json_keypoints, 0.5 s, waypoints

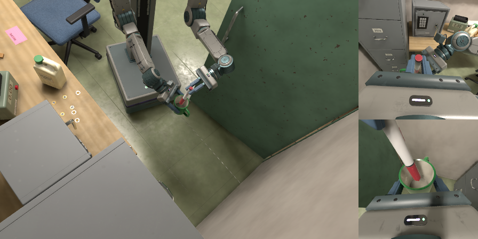R 627 -51 833, 64 55 -53, 65 -76 0, 73. L 620 -25 958, 17 -91 -39, -98 -19 0, 16. Camera 1104 -472 2057, -30 28 -91, 38 91 16
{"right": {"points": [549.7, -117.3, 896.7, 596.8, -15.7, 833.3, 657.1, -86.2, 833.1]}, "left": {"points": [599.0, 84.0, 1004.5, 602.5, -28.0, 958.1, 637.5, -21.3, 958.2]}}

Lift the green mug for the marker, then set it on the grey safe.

{"right": {"points": [549.5, -117.5, 897.0, 599.7, -19.5, 833.7, 653.8, -82.8, 833.5]}, "left": {"points": [599.1, 80.8, 949.3, 605.5, -30.6, 902.6, 635.1, -24.8, 902.7]}}
